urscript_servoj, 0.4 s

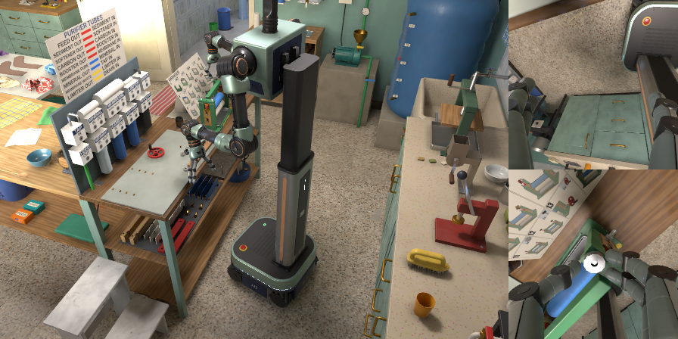R joints 50 8 49 5 -98 114, 649 -317 233, 0 0 -100, -49 -87 0, 27, tips 0 -23 145, 12 22 147, -12 22 146. L joints -20 8 109 -1 -111 90, 224 312 77, -36 17 -92, -5 -99 -16, 126, tips 0 75 145, 12 -74 147, -12 -74 147. Torso joints 934. Base. Camera -841 1397 1293, 45 -64 -62, -82 -57 -1
servoj([0.8668, 0.1436, 0.8516, 0.0921, -1.7188, 1.9866]) # right
rq_move(199) # right
set_thumb([0.000, -0.023, 0.145]) # right
set_index([0.012, 0.022, 0.147]) # right
set_middle([-0.012, 0.022, 0.146]) # right
servoj([-0.3448, 0.1456, 1.9094, -0.0233, -1.9390, 1.5672]) # left
rq_move(0) # left
set_thumb([0.000, 0.075, 0.145]) # left
set_index([0.012, -0.074, 0.147]) # left
set_middle([-0.012, -0.074, 0.147]) # left
set_torso([0.934])
set_base([0.000, 0.000, 0.0000])

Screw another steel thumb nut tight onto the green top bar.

servoj([0.8563, 0.1449, 0.8702, 0.0958, -1.7272, 1.1539]) # right
rq_move(200) # right
set_thumb([0.000, -0.023, 0.146]) # right
set_middle([-0.012, 0.022, 0.147]) # right
set_base([0.000, 0.000, -0.0003])
